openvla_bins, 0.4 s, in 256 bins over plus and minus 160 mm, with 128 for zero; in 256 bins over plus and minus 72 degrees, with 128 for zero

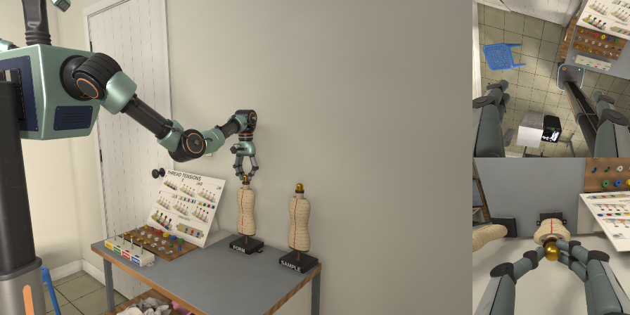R 40 77 1267, 2 99 17, -76 -10 64, 15, tips 0 -17 145, 12 15 146, -12 15 146. L -736 -169 1355, 2 99 16, 87 7 -50, 126, tips 0 75 145, 12 -74 147, -12 -74 147. Base. Camera 591, -2 -99 -16

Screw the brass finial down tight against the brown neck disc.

127 128 127 129 212 142 1 128 128 128 128 128 128 128 128 128 128 128 128 128 128 128 255 128 128 128 128 128 128 128 128 128 128 128 128
